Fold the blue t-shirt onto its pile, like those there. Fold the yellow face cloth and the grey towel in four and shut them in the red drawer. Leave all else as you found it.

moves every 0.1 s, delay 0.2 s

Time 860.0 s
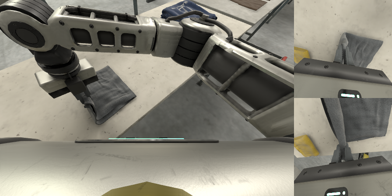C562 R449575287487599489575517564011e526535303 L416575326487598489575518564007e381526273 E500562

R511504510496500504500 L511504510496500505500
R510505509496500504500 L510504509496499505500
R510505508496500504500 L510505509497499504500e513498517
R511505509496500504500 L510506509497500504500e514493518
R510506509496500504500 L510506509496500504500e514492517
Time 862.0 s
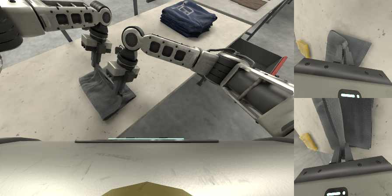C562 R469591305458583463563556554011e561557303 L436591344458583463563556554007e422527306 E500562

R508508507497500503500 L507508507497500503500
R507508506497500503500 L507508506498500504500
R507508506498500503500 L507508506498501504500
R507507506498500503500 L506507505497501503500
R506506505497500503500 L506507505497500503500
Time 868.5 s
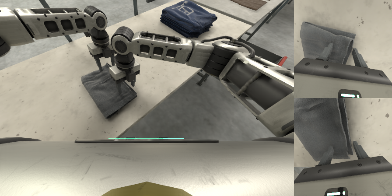C562 R476599315487598488574518565062e554549306 L447599348486598488574518564062e409529301 E500562

hold
hold
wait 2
R500501500 L500501500
hold
R500502500 L500502500
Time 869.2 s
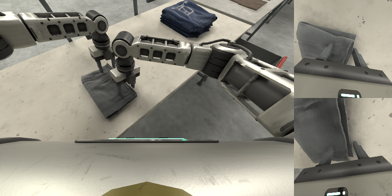C562 R476601314487598488574518565062e554550306 L447601348487598488574518564062e409530301 E500562

hold
hold
R500501500 L500501500
hold
R500502500 L499501500
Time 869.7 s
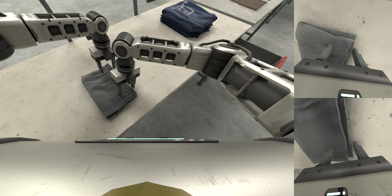C562 R476602314487598488574518565062e554550306 L447602348487598488574518564062e409530301 E500562

L499501500
R499501499500500500494 L499501499500500500495
R498501499 L499501498
R498501498 L498501498
R499501499
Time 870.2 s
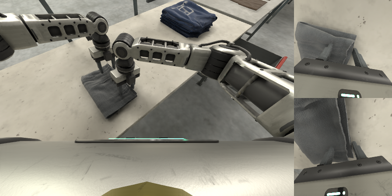C562 R476603314487598488574518565056e554551306 L446603348487598488574518564062e409530300 E500562

R499501499499500501496 L499501499500499501490
R498501499 L498502499499499501500
R499501499499500501500 L498502499499500501500
L499501499
R499501499499500501495 L500501499499500501495
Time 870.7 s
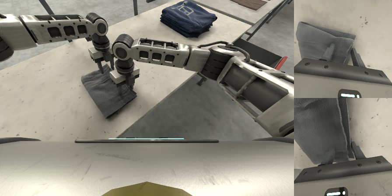C562 R475603314485598487574519564052e553551305 L445603347486598487574519565052e409531300 E500562

R498501498499500502500 L498501499499500501500
R498501498499500501497 L498502498499500501500
R499501499
R499501499499500501497 L499501499499500501495
R498502499498500502500 L498501499498500502500
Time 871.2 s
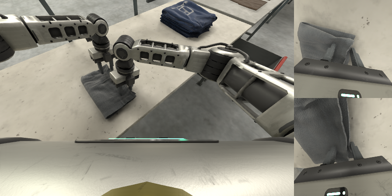C562 R474604313484598486574521564044e553552305 L445604346484598486574521564047e409531300 E500562

L498502499
R499501499
R499501499499500501495 L499501499499500501495
R498502498498500502500 L498501498498500502500
R499502498498500502500 L498501499498500502500
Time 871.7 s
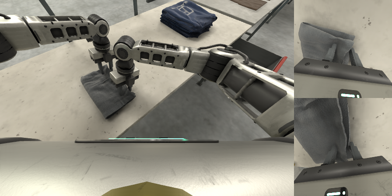C562 R473604312481597484573525564037e554553305 L444604346482597484573524564037e410531301 E500562

R499501499
R499501499499500501495 L499501499499500502495
R498502499498500502500 L498502498498500503500
R499502499498500503500 L498501499498500503497
hold
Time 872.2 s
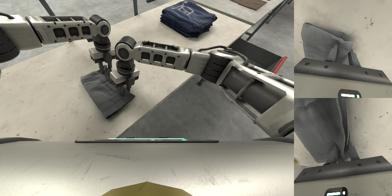C562 R473604312478596481572529563032e554554304 L444604345478596481572529563033e412531302 E500562

R499502499499500500495 L499501499500500500497
R498502498499500500500 L498501499500500500500
R498501498 L498501499
R499502498 L498502499
R499502499500500500494 L498501499500500500494
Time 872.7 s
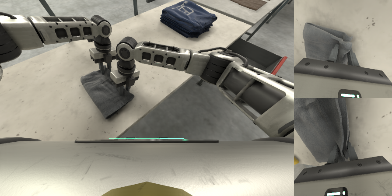C562 R472604311476595480571531563028e555555304 L443604345477595480572530563028e412531302 E500562

R499501498 L498501499
R499501498 L498501499
R499502499
R498502498500500499490 L498500499500500500490
R497501497500500500490 L496500498500500500490
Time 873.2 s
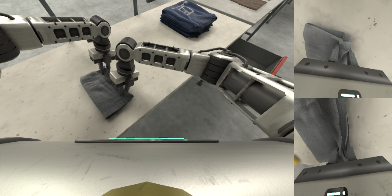C562 R471604311476595480571531563023e554555304 L443604344477595480572530563024e411531302 E500562

R498501497500500500493 L496501498500500500491
R499501498499500500493 L497501499500500501491
R500502499499500499494 L498502500500500501492
R500503500500500499495 L499502500500500500492
R500503500500500499495 L499502500500500500492
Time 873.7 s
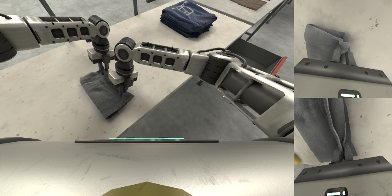C562 R470604310476595479571532562009e554555304 L442604344477595480572530563016e410531301 E500562

R500503500500500499495
R500503500500500499495
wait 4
R502502501501500499510
R504501503502500498500
R505500504502500497500
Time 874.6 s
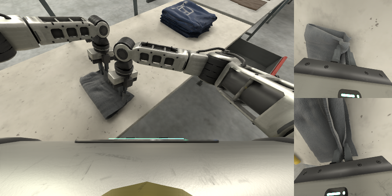C562 R470604310476595480572531562009e553555304 L442603344477595481572530562015e410531301 E500562

R504498504502500497511
R504498504502500497500
R504499503503500497508
R504499503
R504499504501500499508
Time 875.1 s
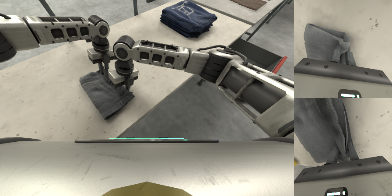C562 R473603312481597483573525563039e553553305 L442603344477595481572530563015e410531301 E500562

R504498505501500499500
R504499504501500499509
R505499504501500499500
R505499504501500498508
R503499503
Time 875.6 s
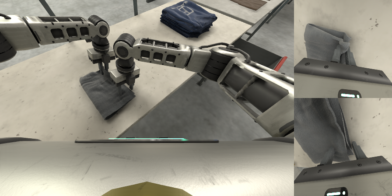C562 R475603313483598486574522564055e555552305 L442603344477595481572530563015e410531301 E500562

R501500502501500499500
hold
hold
hold
hold
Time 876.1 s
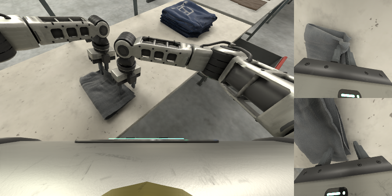C562 R476602315485598487574520564063e555551306 L442603344477595481572530563015e410531301 E500562

R500502500
R500503500
R500504500
R499504500
R499504500
R499504500
R500504499
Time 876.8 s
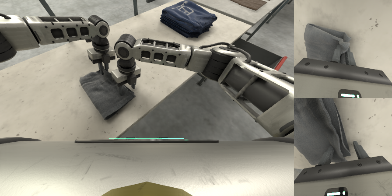C562 R476604315485598487574520564063e555552305 L442603344477595481572530563015e410531301 E500562

R500503499
R500502500
R499502500500500500495
R499503499499500500500
R498503498
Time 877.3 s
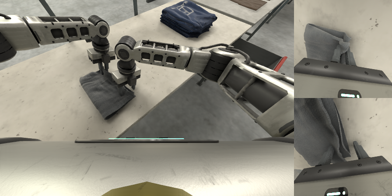C562 R476605314485598487574520564064e555553305 L442603344477595481572530563015e410531301 E500562

R498503499499499500500
R498503499499499500495
R498503498499500501500
R498502498499500502500
hold
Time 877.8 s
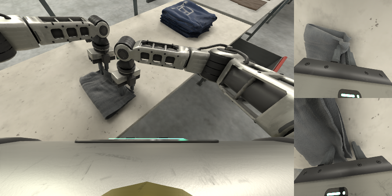C562 R475605314484598486574521564054e554553305 L442603344477595481572530563015e410531301 E500562

R498503498499500501495
R497503498498500501500
R497502498498500501500
R497502498498500501500
R498503498499500501495
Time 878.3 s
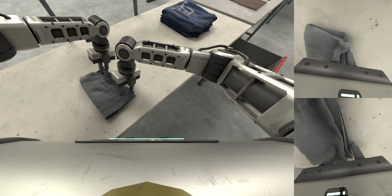C562 R475605314483597484573523564049e554553305 L442603344477595481572530563015e410531301 E500562

R498503498499500502500
R498502498498500502500
R497503498498500502497
R497503498498500501494
R498503498498500502500
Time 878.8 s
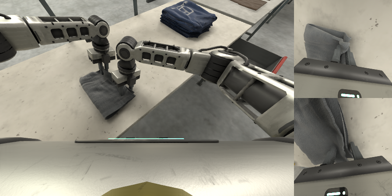C562 R474605313480596483573526563042e555554305 L442603344477595481572530563015e410531301 E500562

R498502498498500502500
R498502498498500502500
R498503498498500501495
R497503498498500502500
R497502498497500503500
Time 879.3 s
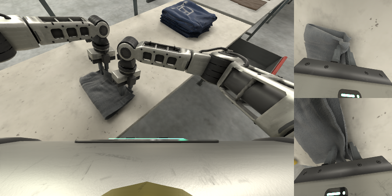C562 R474605312478595480572530563034e555555304 L442603344477595481572530563015e410531301 E500562

R497503498497500503500
R498503498498500502494
R497503497498499503500
R497503497497499504500
R497503497496500504500
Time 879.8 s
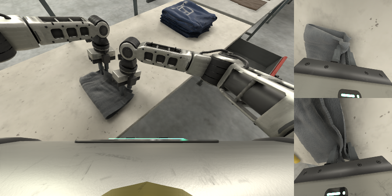C562 R473605312474594477571535562029e556556304 L442603344477595481572530563015e410531301 E500562

R497503498497500502495
R497502497497500503500
R497502498496500505497
R498502498496500505500
R498502499497500503496
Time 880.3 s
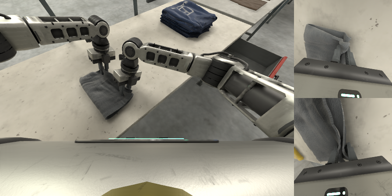C562 R472605311468591472568542559023e558558303 L442603344477595481572530563015e410531301 E500562

R498503498
R498502498500500500500
R498502498
R498502498500500500490
R498502498500500500490
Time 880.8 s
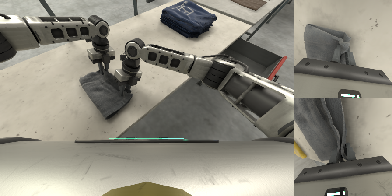C562 R472604311466589470567545559021e558559302 L442603344477595481572530563015e410531301 E500562

R498502497500500499492
R498502497499500499492
R499502498499500499493
R499503499500500500493
R499504499500500500493
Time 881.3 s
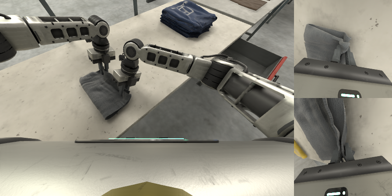C562 R471604310466589470567545558014e557559302 L442603344477595481572530562015e410531301 E500562

hold
hold
hold
R499499498501500498500 L498498500
R499494498502500497500 L498494499
R499491498502500497500 L498491499501499499500
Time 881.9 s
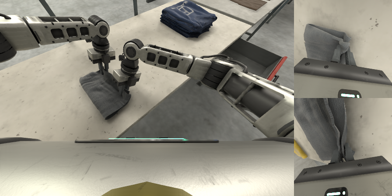C562 R470604310466589471567545559014e557559302 L441603343477595480572530562015e410531301 E500562

R499490498501500497500 L498489499
R498489498502499497500 L498489499501500499500
R498488498502499498500 L498489499
R498488499502500498500 L499489499500500499500
R499489499502500498500 L499489499501500499500
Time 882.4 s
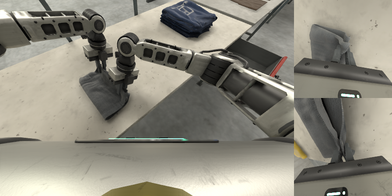C562 R470598309471592474569539561013e555555304 L441598343479596482572528563015e407528299 E500562

R499489499502500497500 L498490499
R498489498502500497500 L498490499
R498489498502500498500 L499489499500500499500
R499490499502500498500 L499490499
R500493499 L499494499501499499500
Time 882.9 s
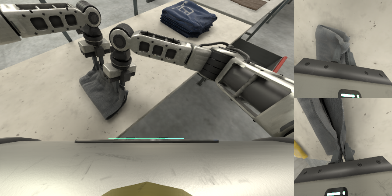C562 R469592308475594478571533562013e553551305 L440592342481597483573526563015e404526298 E500562

L499498500
R500500500 L500500500500500500500
hold
L500500500
hold
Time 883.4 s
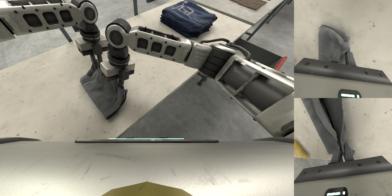C562 R469591308476595479572532562013e552550306 L440590342482597484573525564015e403525297 E500562

R498496499501500499500 L498496499501500500500
R495488496502500497500 L496488497502500498500
R493481494504499495500 L494482495503500497500
R494480494505499494500 L493481494503500497500e486490489
R495482496505500495500 L494482495503500497500e488489490
R495483496504500495500 L495483496503500496500
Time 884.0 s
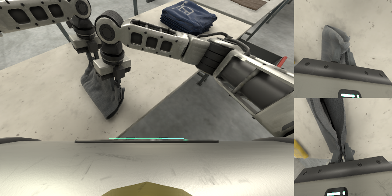C562 R467585306482597484573524564013e547545307 L438585340485598487574520564015e398523293 E500562

R496484496504500495500 L496484496503500496500
R496484497505500494494 L497484497503500496500
R498485498504500495494 L498484498503500497500
R498485498503500496495e490483501 L498485499503500497500
R498485499503500496500e494476502 L498486499503500497500
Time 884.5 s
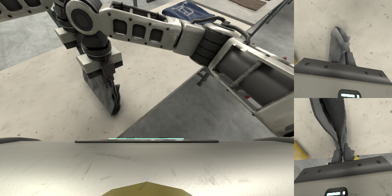C562 R464576305491599492575512565011e540538307 L436576338492599493575511565015e393520288 E500562

R498485498503500496500e493476501 L498485499502500497500e494495493
R499486498503500496500e492482499 L499485499502500497500e495494494
R499487499503500497500e494483499 L500487499503500497500e495495494
R500490500503500496500e495482498 L499491499e495498494
R500492500503500496500e495483498 L499492500502500497500e496498495
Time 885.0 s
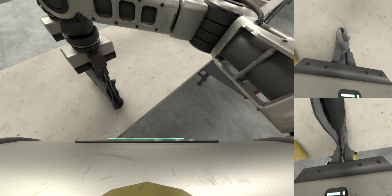C562 R463568304497600497575505566011e536527308 L435568337497600497575504565015e389517284 E500562

R501495500502498497500e498489499 L499494499502498498500
R502497501501494499500e501495500 L499497498502494499500
R505498503501491499500 L500499498501491499500
R507499505501490499500 L500499497500490499500
R509498506500490499500 L500497496500490500500
